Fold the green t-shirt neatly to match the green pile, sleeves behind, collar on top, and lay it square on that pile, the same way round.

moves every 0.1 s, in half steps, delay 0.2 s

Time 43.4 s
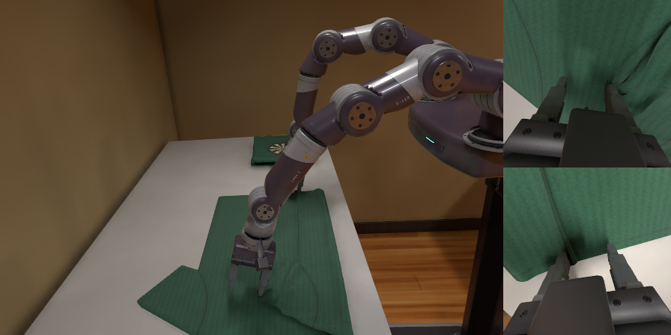C524 R521664553482598504402482506059e555541546 L484663429475597499597525494060e548558433

R449464502500500500497 L480462502499500506497
R445454503498500498500 L484452501500500508500
R445454503497500496497 L486452501500500508496
R444454503 L486452501501500506500
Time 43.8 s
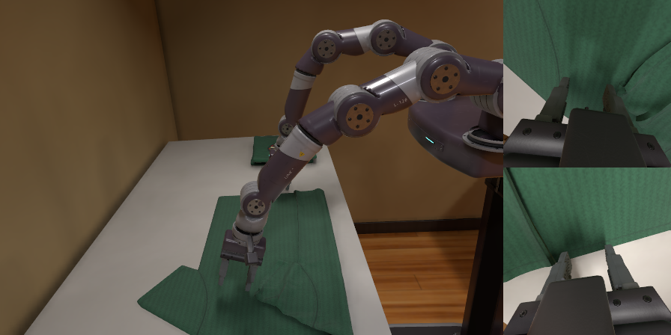C524 R510659553481598504402481506053e554540545 L477658429470595498595530494054e547558433

R445456503500500498500 L486454501501500506500
R465470501 L492472500
L498488500
hold
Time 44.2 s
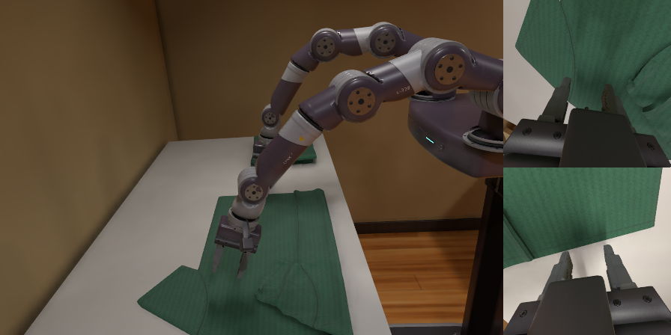C524 R498650554483598503402483506050e553539545 L474649429465594499594534494050e547551433

hold
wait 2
B502500500
B509500500
B519500500
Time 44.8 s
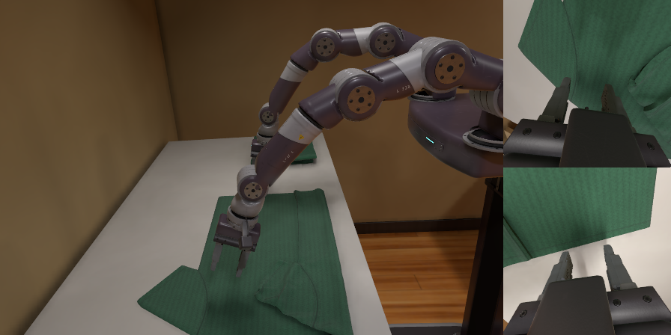C524 R498650554483598503402483506050e553539544 L474649429466594499594534494050e547550433

B530500500
B539500501
B546500501
B551500501
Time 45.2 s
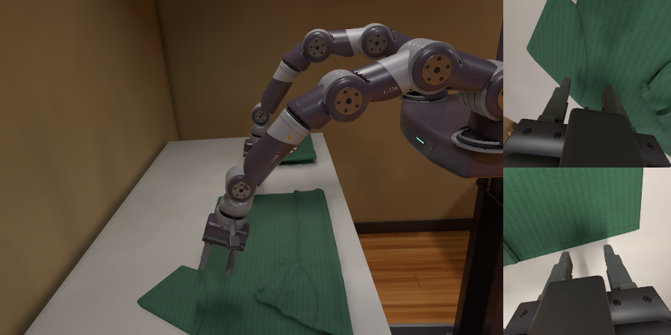C524 R489650554483598503402482506050e546540545 L465648430465594499594535494050e540551434

B556500500
B558500501
B558500501
B556500501
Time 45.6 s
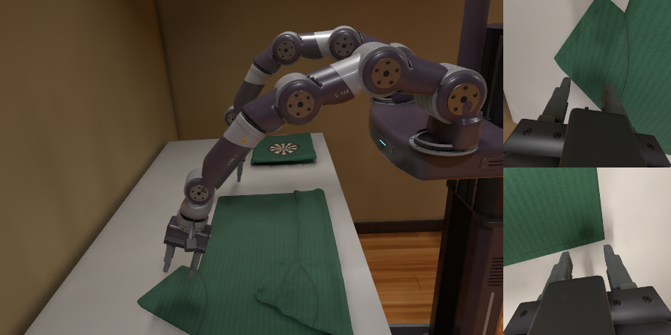C524 R467650555483598503402483506050e525539546 L443648431465594499594534495050e519550435

B553500500
B547500500
B540500501
B531500501
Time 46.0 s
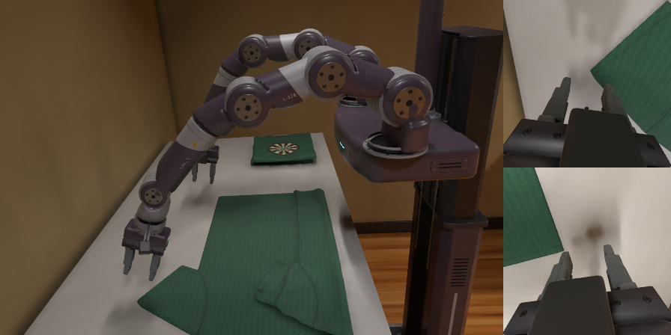C524 R445650556483599503402483505050e501539547 L422649432466594499594534495050e496550436

B521500500
B511500500
hold
hold
